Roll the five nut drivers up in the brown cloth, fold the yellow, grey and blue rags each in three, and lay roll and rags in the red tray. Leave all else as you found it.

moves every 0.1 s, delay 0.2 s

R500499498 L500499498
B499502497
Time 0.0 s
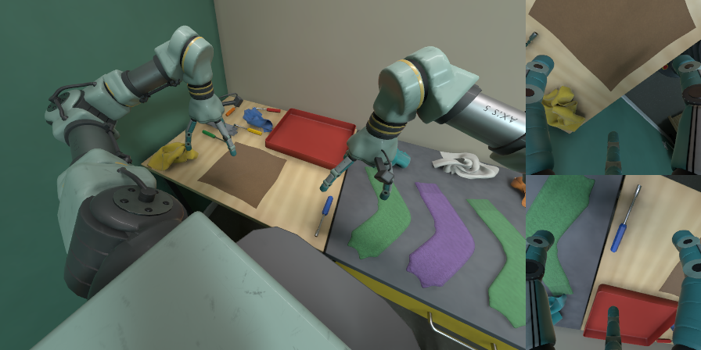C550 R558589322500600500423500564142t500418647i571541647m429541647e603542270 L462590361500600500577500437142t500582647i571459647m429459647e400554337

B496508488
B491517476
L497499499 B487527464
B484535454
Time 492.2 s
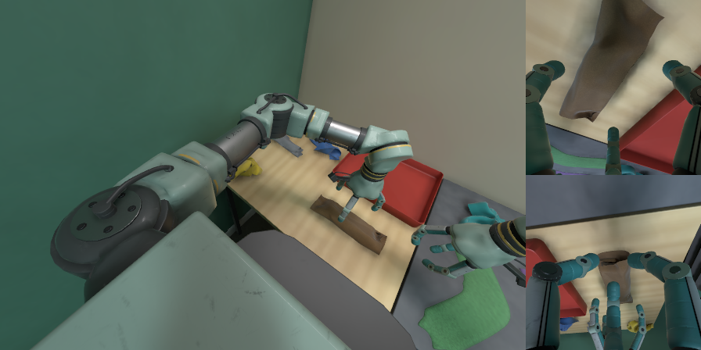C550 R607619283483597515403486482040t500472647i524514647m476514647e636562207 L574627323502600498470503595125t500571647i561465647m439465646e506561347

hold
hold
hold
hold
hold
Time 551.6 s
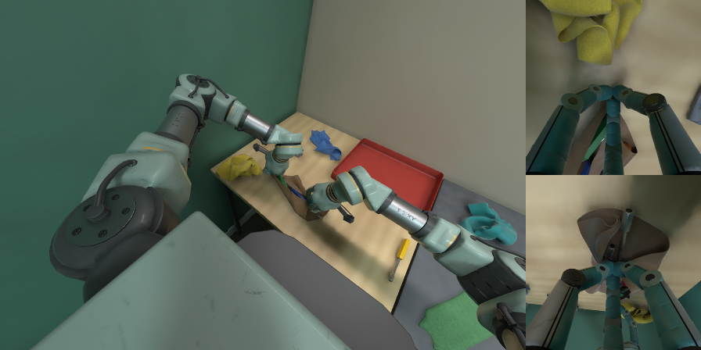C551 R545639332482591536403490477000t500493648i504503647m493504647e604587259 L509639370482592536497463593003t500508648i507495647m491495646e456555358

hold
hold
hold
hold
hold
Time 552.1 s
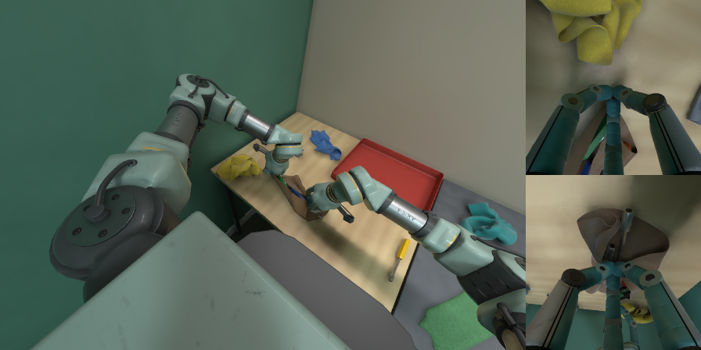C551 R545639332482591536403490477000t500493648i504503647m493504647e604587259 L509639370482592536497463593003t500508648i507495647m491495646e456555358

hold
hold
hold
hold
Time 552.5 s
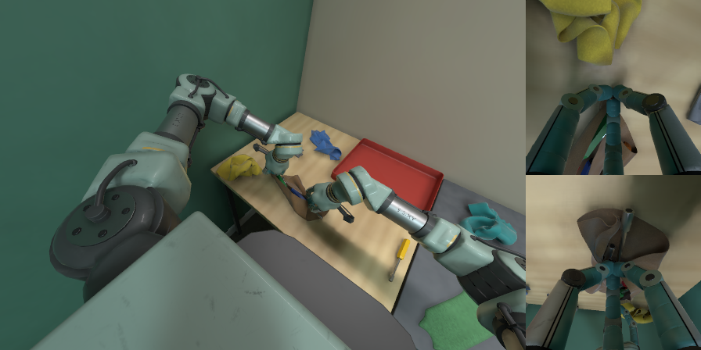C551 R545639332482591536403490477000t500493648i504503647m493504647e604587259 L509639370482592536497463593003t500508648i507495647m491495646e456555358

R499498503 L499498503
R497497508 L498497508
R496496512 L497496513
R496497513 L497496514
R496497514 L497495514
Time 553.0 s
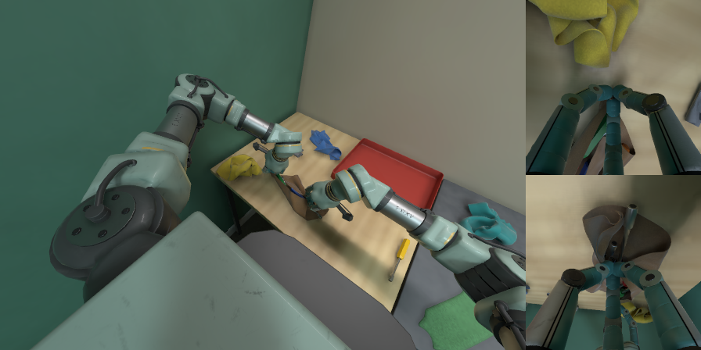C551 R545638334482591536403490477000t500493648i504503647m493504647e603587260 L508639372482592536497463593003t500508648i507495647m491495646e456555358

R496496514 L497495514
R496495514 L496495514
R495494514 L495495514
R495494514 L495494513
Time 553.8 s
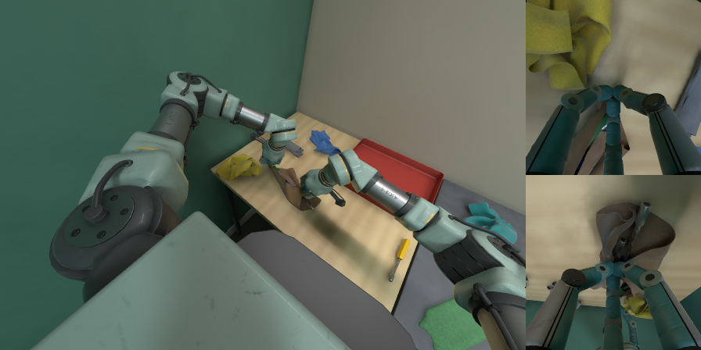C551 R541636345482591536403490477000t500493648i504503647m493504647e596584267 L506636382482592536497463593003t500508648i507495647m491495646e452554357

R498484503 L498485503
R500483501 L499483500
R500482499 L499483499
R501482498 L499483498
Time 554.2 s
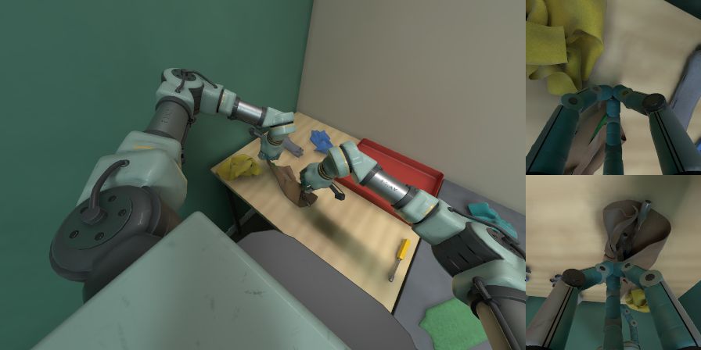C551 R541631347482591536403490477000t500493648i504503647m493504647e594581269 L504632385482592536497463593003t500508648i507495647m491495646e450552357

R500482498 L499484498
R501483498 L500484498
R500483498 L500483498
R501483498 L500485498
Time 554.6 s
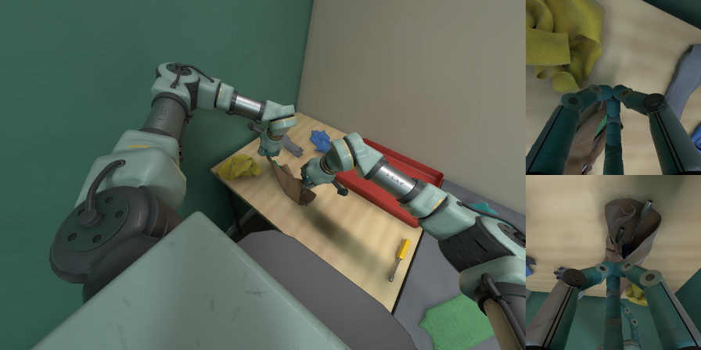C551 R541626347482591536403490477000t500493648i504503647m493504647e595577270 L504627385482592536497463593003t500508648i507495647m491495646e449549357

R500486498 L500486499
R500491498
hold
R500497499
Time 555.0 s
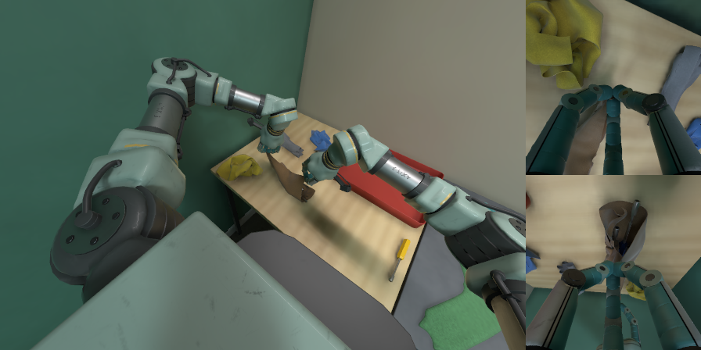C551 R541620347482591536403490477000t500493648i504503647m493504647e596574271 L504622385482592536497463593003t500508648i507495647m491495646e448546356

hold
L500498498
hold
hold
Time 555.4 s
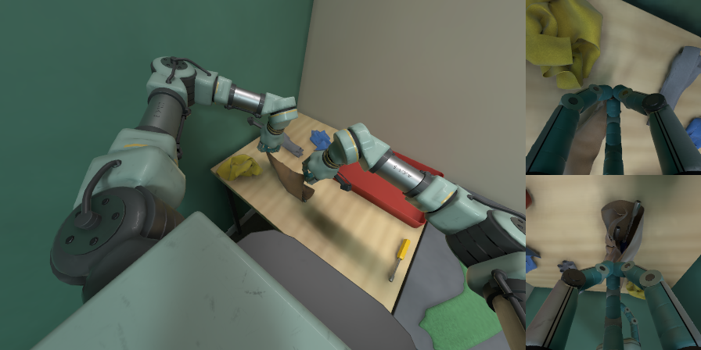C551 R541620347482591536403490477000t500493648i504503647m493504647e596573271 L504622385482592536497463593003t500508648i507495647m491495646e448546356

R500499498
R500498498 L500497499
R501495497 L500494497
R501491496 L501491496
R502488495 L501488494
R502486494 L501486493
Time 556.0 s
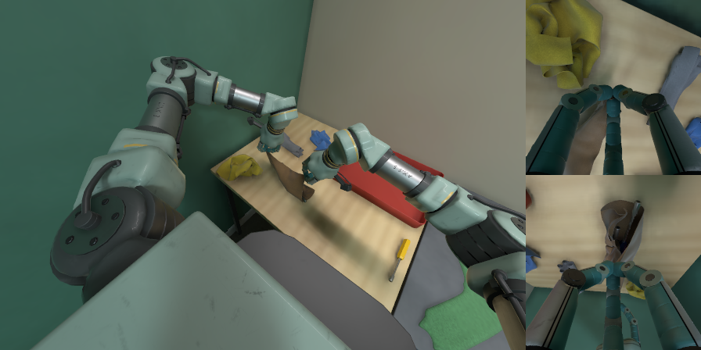C551 R541620347482591536403490477000t500493648i504503647m493504647e596573271 L504622385482592536497463593003t500508648i507495647m491495646e448545356

R502486494 L501485493
R502485494 L501485494
R502486495 L501486494
R502486495 L501486493e502489499
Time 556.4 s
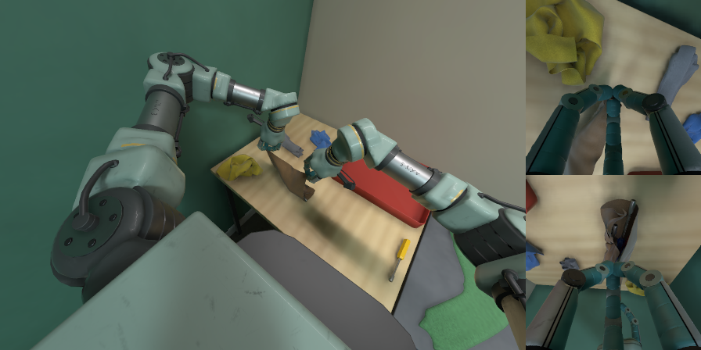C551 R542615345482591536403490477000t500493648i504503647m493504647e598571271 L504617383482592536497463593003t500508648i507495647m491495646e448543356

R502486495 L501486493e503490499
R502485494 L502485494
R502485495 L501485494
R501485495 L501485495
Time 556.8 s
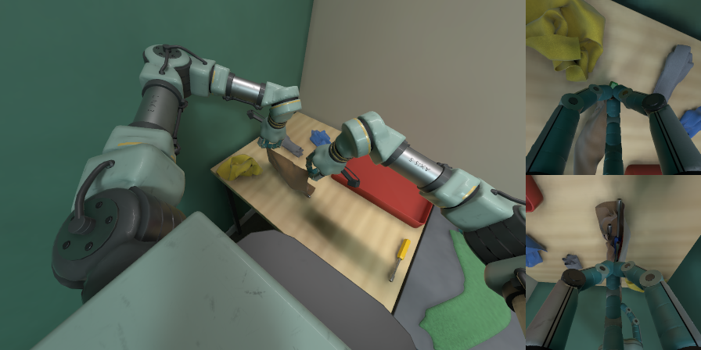C551 R542611344482591536403490477000t500493648i504503647m493504647e599568270 L505613381482592536497463593003t500508648i507495647m491495646e448539356

R501485496 L500485495
R501485496 L500485496
R501486496 L500485496
R501486496 L500484496
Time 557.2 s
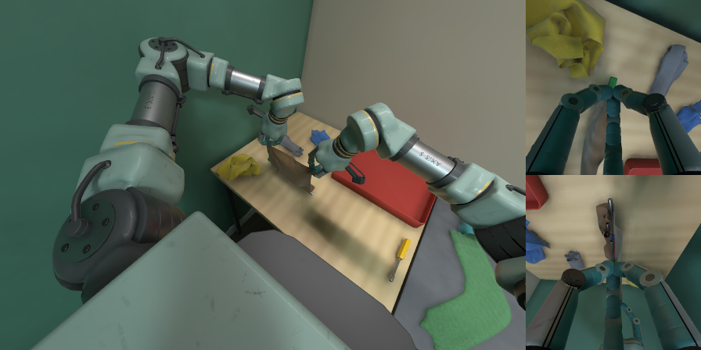C551 R543606343482591536403490477000t500493648i504503647m493504647e600564270 L505608380482592536497463593003t500508648i507495647m491495646e447536355

R501486496 L500485495
R501485496 L500485496
R501485495 L500485496
R501485496 L500485496
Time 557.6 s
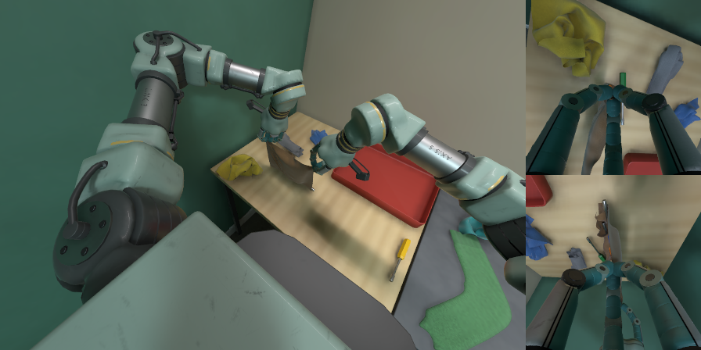C551 R543601342482591536403490477000t500494648i504503647m493504647e601561270 L505603379482592536497463593003t500508648i507495647m491495646e447534355

R501486496 L501485496
R501488496 L500487496
R501492497 L500491496
hold
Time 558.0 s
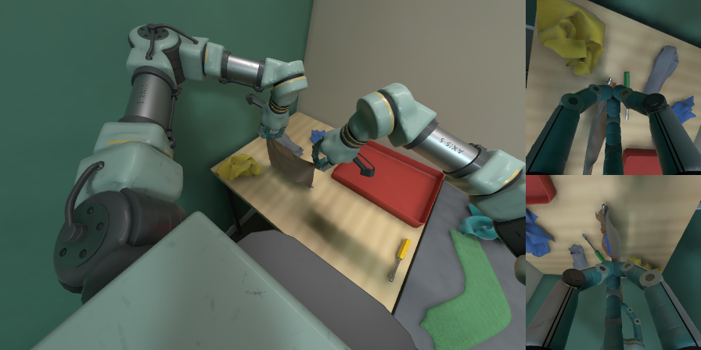C551 R544596341482591536403490477000t500494648i504503647m493504647e602558270 L505598378482592536497463593003t500508648i507495647m491495646e446531354

hold
hold
hold
hold
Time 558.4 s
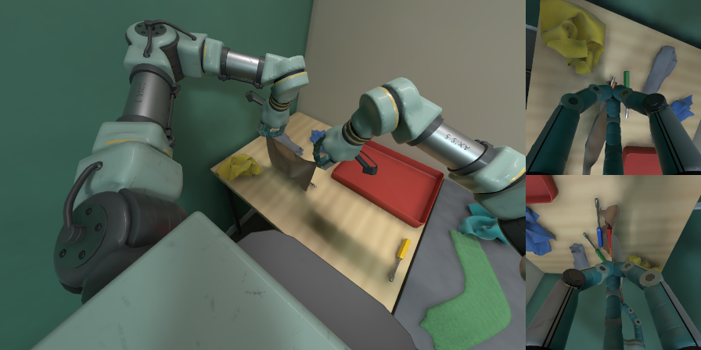C551 R544594341482591536403490477000t500494648i504503647m493504647e602557270 L505596377482592536497463593003t500508648i507495647m491495646e446530354

hold
L501498498
hold
hold
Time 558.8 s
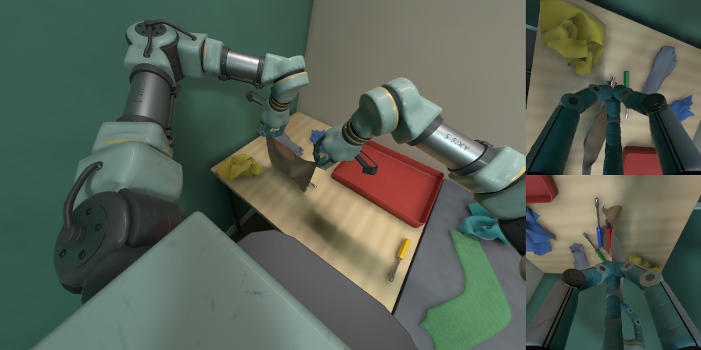C551 R544594341482591536403490477000t500494648i504503647m493504647e602557270 L505596377482592536497463593003t500508648i507495647m491495646e446530354

hold
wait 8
R500496498 L500495498
R500493497 L500492497
R500490497 L500490497
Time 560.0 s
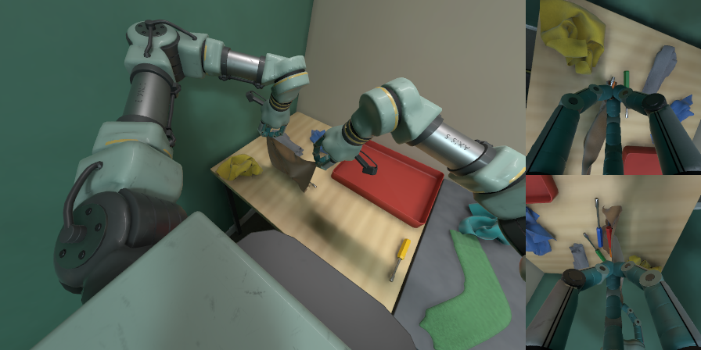C551 R544594341482591536403490477000t500494648i504503647m493504647e602557270 L505596377482592536497463593003t500508648i507495647m491495646e447530354

R500490496 L500490497
R500490497 L500490497
R500490497 L500489497
R500489497 L500489497
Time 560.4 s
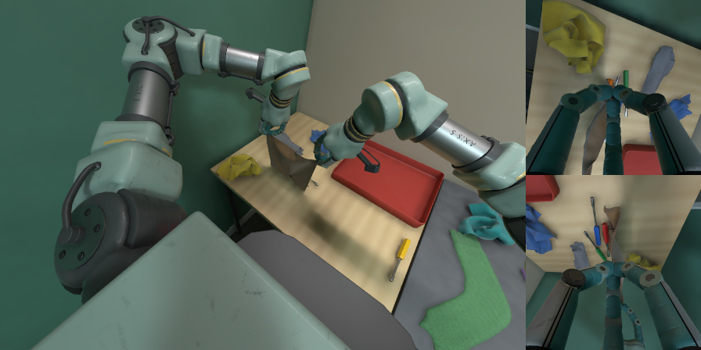C551 R544592340482591536403490477000t500494648i504503647m493504647e602555270 L505594377482592536497463593003t500508648i507495647m491495646e446529353

R500489497 L500489497
R500489496 L500490496
R500490496 L500490496
R500490496 L500490496
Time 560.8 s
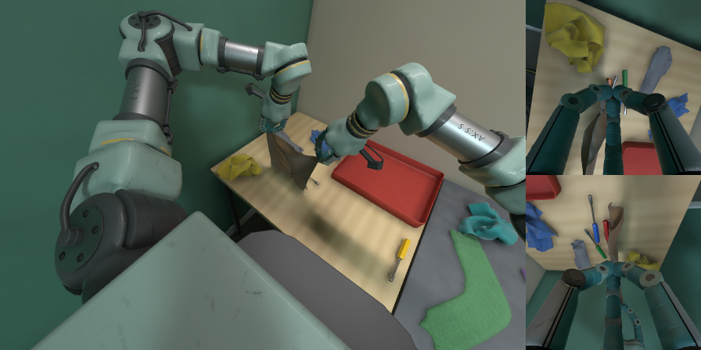C551 R544588340482591536403490477000t500494648i504503647m493504647e602553270 L505590376482592536497463593003t500508648i507495647m491495646e446527353

R500490497 L500489497
R500490497 L500490497
R500491497 L500491498
L500493498
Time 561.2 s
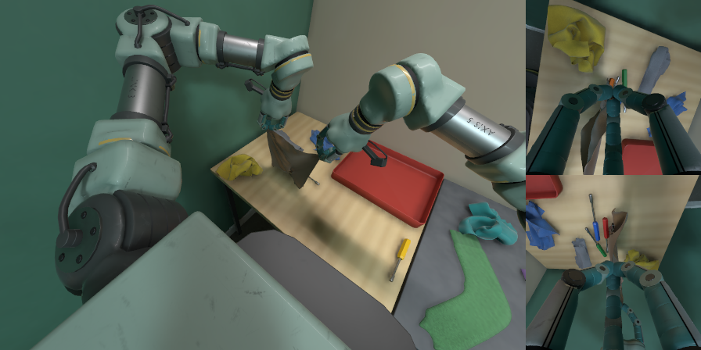C551 R544585339482591536403490477000t500494648i504503647m493504647e602550270 L505587376482592536497463593003t500508648i507495647m491495646e446525352

R500496498
hold
hold
hold
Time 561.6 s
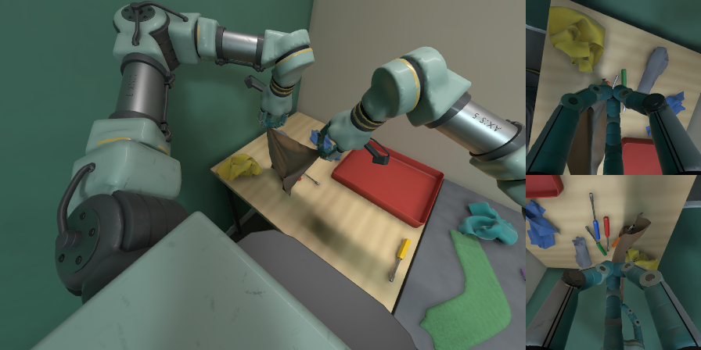C551 R544584339482591536403490477000t500494648i504503647m493504647e602549270 L505585375482592536497463593003t500508648i507495647m491495646e446524352

hold
hold
hold
hold
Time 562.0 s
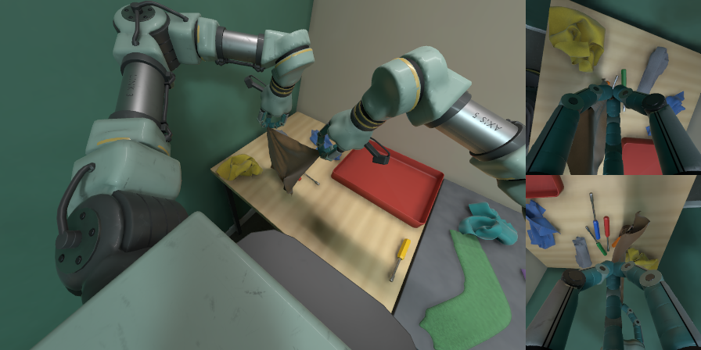C551 R544584339482591536403490477000t500494648i504503647m493504647e602549270 L505585375482592536497463593003t500508648i507495647m491495646e446524352

hold
hold
hold
hold
hold
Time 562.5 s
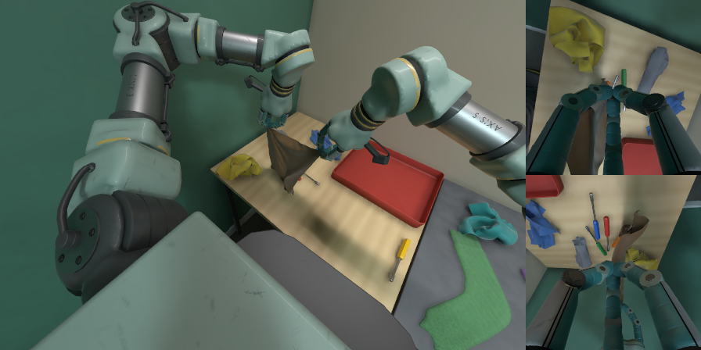C551 R544584339482591536403490477000t500494648i504503647m493504647e602549270 L505585375482592536497463593003t500508648i507495647m491495646e446524352

hold
hold
hold
hold
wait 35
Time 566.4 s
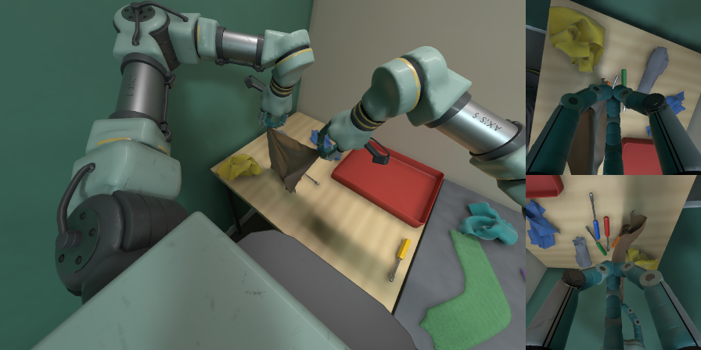C551 R544584339482591536403490477000t500494648i504503647m493504647e602549270 L505585375482592536497463593003t500508648i507495647m491495646e446524352

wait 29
R500496498 L500496497
R500494497 L500494497
R500492497 L500491496
R500491496 L500491497
R500491497 L500491496
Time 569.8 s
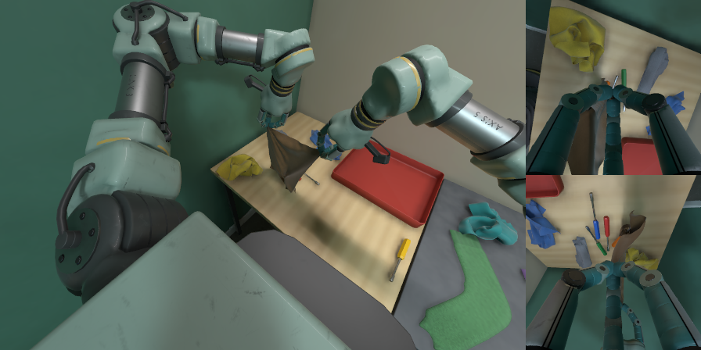C551 R544583339482591536403490477000t500494648i504503647m493504647e602548270 L505585375482592536497463593003t500508648i507495647m491495646e446523352

R500491497 L500491497
R500491497 L500491496
R500491497 L501491497
R500491496 L501491496
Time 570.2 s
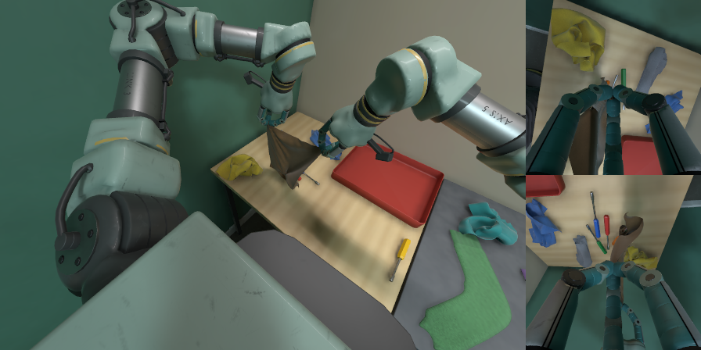C551 R544580338482591536403490477000t500494648i504503647m493504647e602547270 L505582375482592536497463593003t500508648i507495647m491495646e446522351

R500491496 L501490497
R500491496 L500490497
R500491497 L500491497
R500492497 L500492496
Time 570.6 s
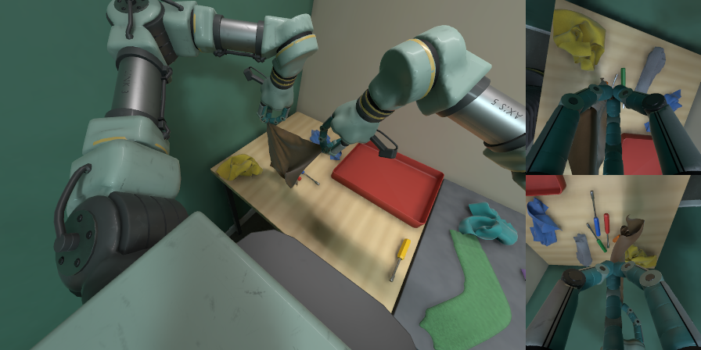C551 R544578338482591536403490477000t500494648i504503647m493504647e603545269 L505579374482592536497463593003t500508648i507495647m491495646e446520351

R500492497 L500492496
hold
L500496498
hold
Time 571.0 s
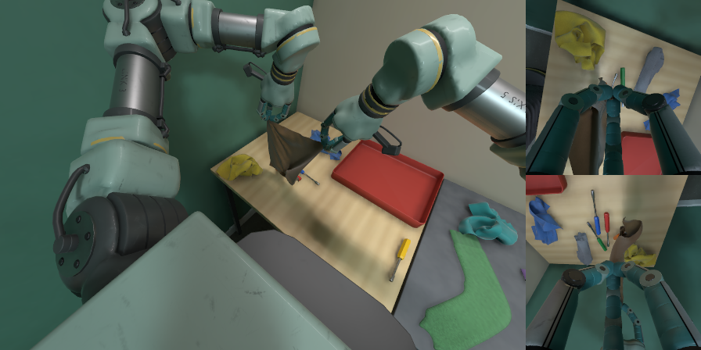C551 R544575337482591536403490477000t500494648i504503647m493504647e602543269 L505577373482592536497463593003t500508648i507495647m491495646e446519350

hold
hold
hold
hold
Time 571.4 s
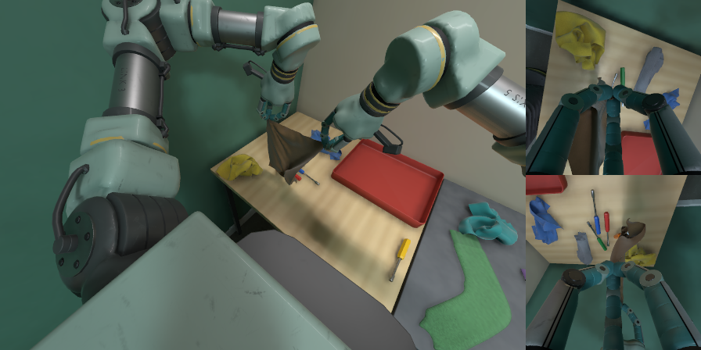C551 R544575337482591536403490477000t500494648i504503647m493504647e602542269 L505576373482592536497463593003t500508648i507495647m491495646e446519350

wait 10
R500496499 L500496499
R499494500 L500493500
R499491501 L500491501
R499491501 L500491501
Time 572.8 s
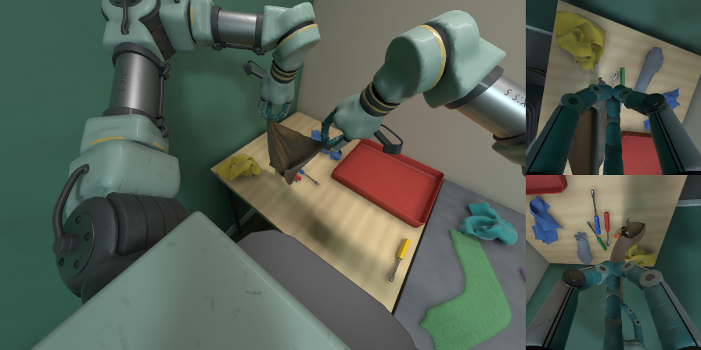C551 R544574337482591536403490477000t500494648i504503647m493504647e602542269 L505576373482592536497463593003t500508648i507495647m491495646e446519350

R500491501 L499492501
R500492501 L499492501
R500492501 L499491501
R499492501 L500491501
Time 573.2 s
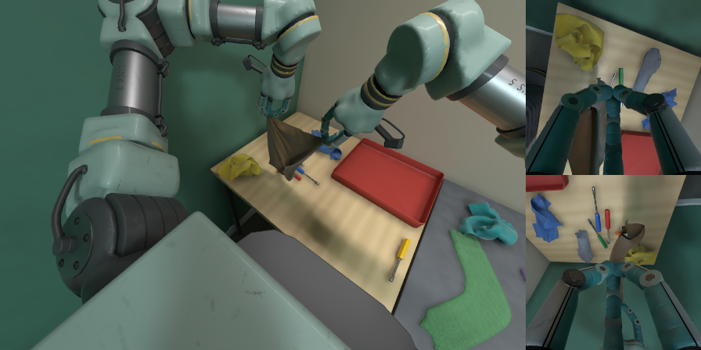C551 R543572338482591536403490477000t500494648i504503647m493504647e601540270 L505573374482592536497463593003t500508648i507495647m491495646e446517349

R499491501 L500491501
R499491501 L500491501
R499491501 L499491501
R499492501 L499491501
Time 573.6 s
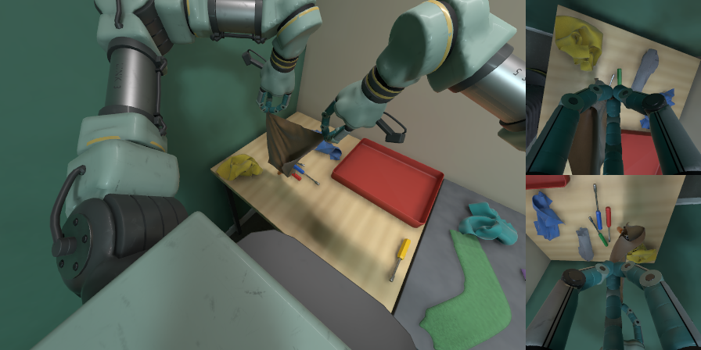C551 R543569339482591536403490477000t500494648i504503647m493504647e600539270 L505571375482592536497463593003t500508648i507495647m491495646e446516349

R499492501 L499492501
R500492501 L500491501
R500492501 L500492501
R500492500 L500492500
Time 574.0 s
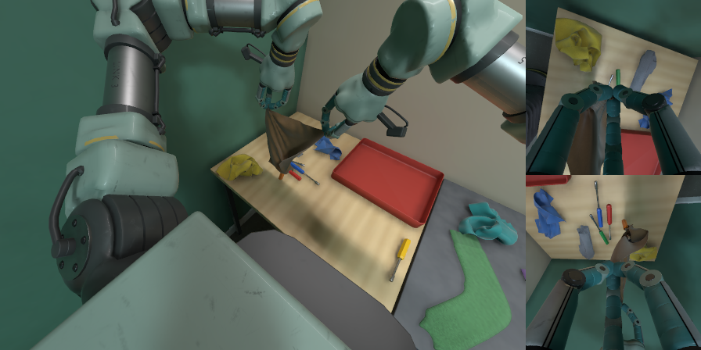C551 R543567340482591536403490477000t500494648i504503647m493504647e599536271 L505568376482592536497463593003t500508648i507495647m491495646e445515348

hold
R500496499 L500496499
hold
hold
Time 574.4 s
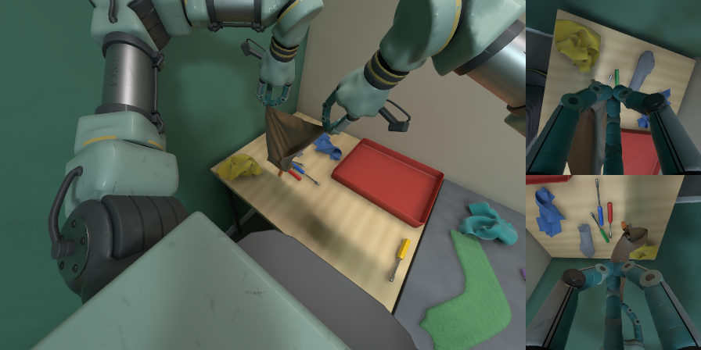C551 R543565341482591536403490477000t500494648i504503647m493504647e598535271 L505566377482592536497463593003t500508648i507495647m491495646e445514348

hold
hold
hold
R500499498
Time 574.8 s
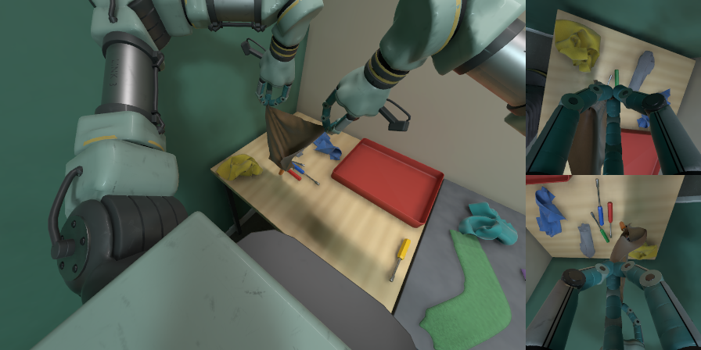C551 R543564341482591536403490477000t500494648i504503647m493504647e598535271 L505566377482592536497463593003t500508648i507495647m491495646e445513348

hold
hold
hold
hold
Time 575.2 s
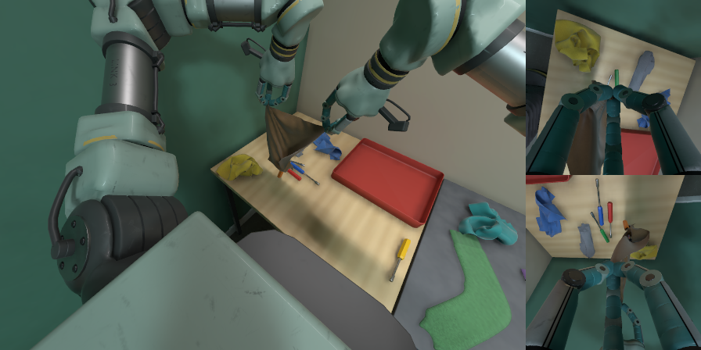C551 R543565341482591536403490477000t500494648i504503647m493504647e598535271 L505566377482592536497463593003t500508648i507495647m491495646e445513348

hold
hold
hold
hold
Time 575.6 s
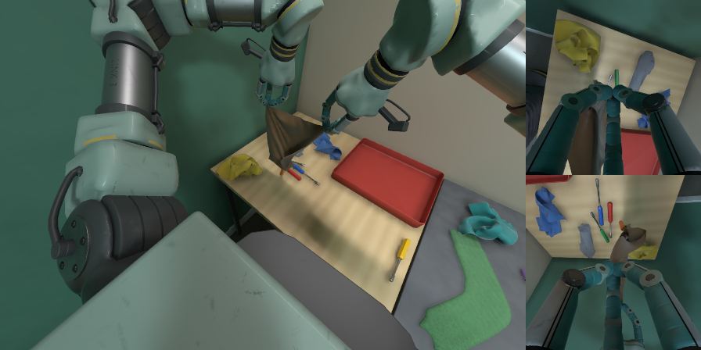C551 R543565341482591536403490477000t500494648i504503647m493504647e598535271 L505566377482592536497463593003t500508648i507495647m491495646e445513348

hold
hold
hold
hold
